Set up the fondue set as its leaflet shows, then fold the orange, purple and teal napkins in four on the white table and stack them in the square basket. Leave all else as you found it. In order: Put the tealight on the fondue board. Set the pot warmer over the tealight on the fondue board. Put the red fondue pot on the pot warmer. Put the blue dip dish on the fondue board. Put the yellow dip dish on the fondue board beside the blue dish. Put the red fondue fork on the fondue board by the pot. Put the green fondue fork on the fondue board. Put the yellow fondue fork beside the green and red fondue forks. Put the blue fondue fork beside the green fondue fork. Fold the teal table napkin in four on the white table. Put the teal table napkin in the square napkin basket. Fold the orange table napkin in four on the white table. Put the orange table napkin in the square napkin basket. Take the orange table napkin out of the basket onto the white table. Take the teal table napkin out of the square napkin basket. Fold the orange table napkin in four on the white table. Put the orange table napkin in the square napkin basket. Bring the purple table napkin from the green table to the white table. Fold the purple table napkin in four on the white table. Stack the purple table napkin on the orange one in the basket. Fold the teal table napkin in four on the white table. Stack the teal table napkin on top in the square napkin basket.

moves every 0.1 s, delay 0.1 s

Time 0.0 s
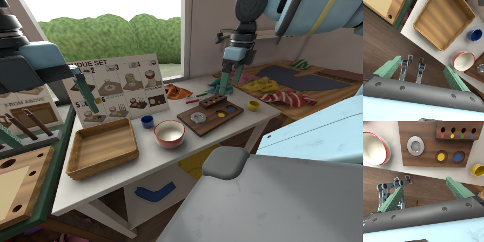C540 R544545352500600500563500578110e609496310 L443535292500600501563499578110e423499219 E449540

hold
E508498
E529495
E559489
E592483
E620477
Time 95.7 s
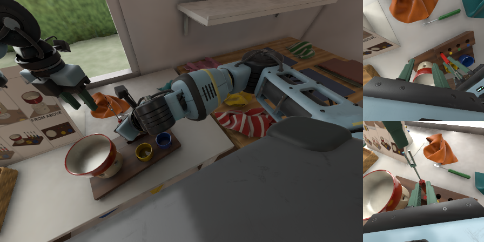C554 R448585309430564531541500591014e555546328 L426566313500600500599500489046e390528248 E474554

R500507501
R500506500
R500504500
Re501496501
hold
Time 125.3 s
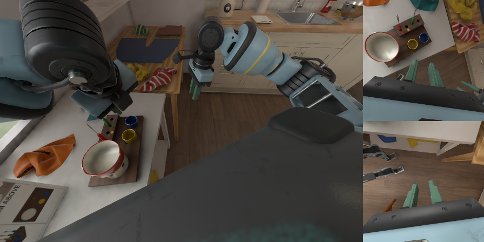C554 R513583344486599496473500596028e591552326 L459560309481590539560479577028e399522259 E474554

B498507490
B498506491
B498506492
B498506493
B498505494
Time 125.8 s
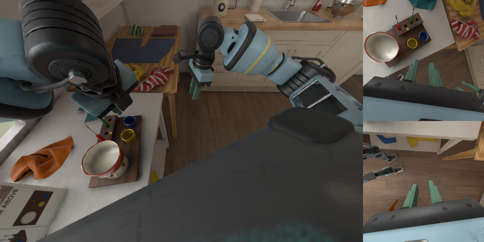C554 R513583344486599496473500596028e591552326 L459560309481590539560480577028e399522259 E474554

B499503495
B499502496
B500502497
hold
hold
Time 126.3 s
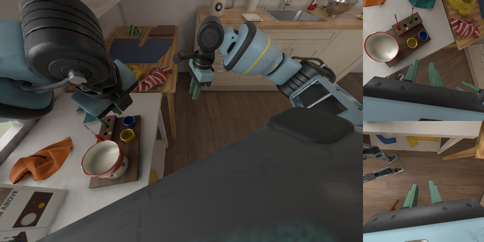C554 R513583344486599496473500596028e591552326 L459560309481590539560480577028e399522259 E474554

hold
hold
hold
hold
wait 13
L493498492499496498500e493494493
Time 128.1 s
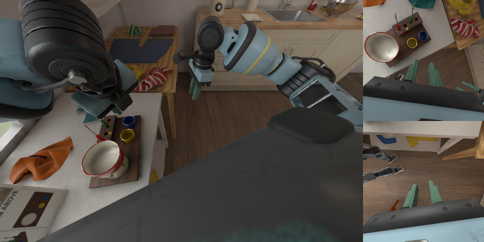C554 R513583344486599496473500596028e591552326 L459560309481590539560479577028e399522259 E474554

L486496483499491496500e486487485
L479494475498488494500e480489479
L476494469497485492500e475496475
L474493467497484491500e472498470
L473493468497484492500e473489465
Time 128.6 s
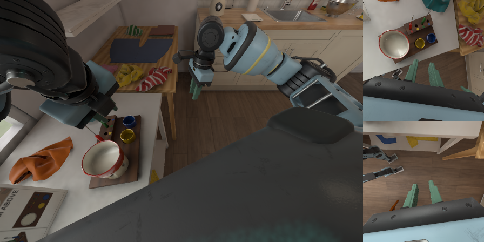C554 R513583344486599496473500596028e592552325 L451558299483593534545477586028e391518250 E474554

L473493468497484492500e475490463
L473494467496484492500e476500464
L473494467497484491500e476505462
L472496467497483492500e477506459
Re500499501 L472496468497483492500e480506456
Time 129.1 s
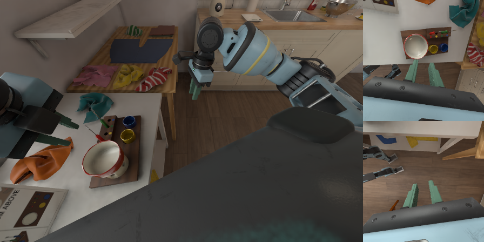C554 R513584344485599496473500596028e591552326 L436555281489596525513477596028e377518230 E474554

L472496468497484492500e483506453
L470497467498485493500
L470497468500485495500
L470498467501485496500
L470498467501485497500
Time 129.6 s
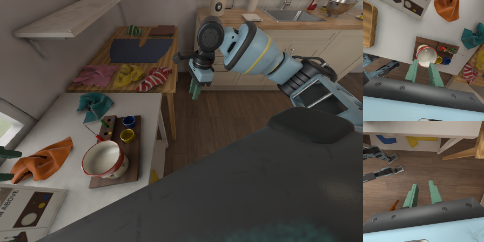C554 R513583344486599496473500596028e592551326 L421553263496598520481480596028e368522204 E474554

L470498466500486496500
L471498467500486496500
L471498467501486496500
L470498467501486497500
L469498467501486497500
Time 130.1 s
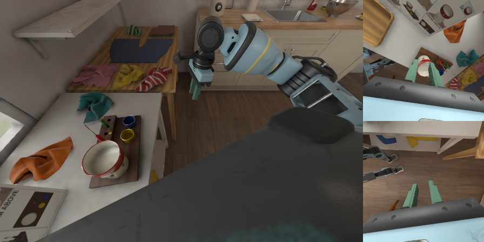C554 R513583344486599496473500596028e592551326 L406552247498598521457480588028e368529174 E474554

L469498468501486496500
L468499469501485496500
L467499470501485496500
L466499471501485496500e518514470
L465499472500486496500e517510476
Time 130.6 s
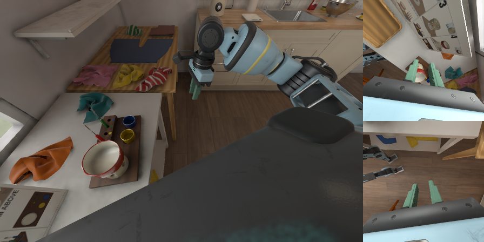C554 R513583344486599496473500596028e592551326 L387551228500597524432483571028e379537149 E474554

L464500473501485496500e519502476
L464500475501485496500e520494475
L463500476501485496500e520485477
L461501477502486496500e516485484
L461503478502486496500
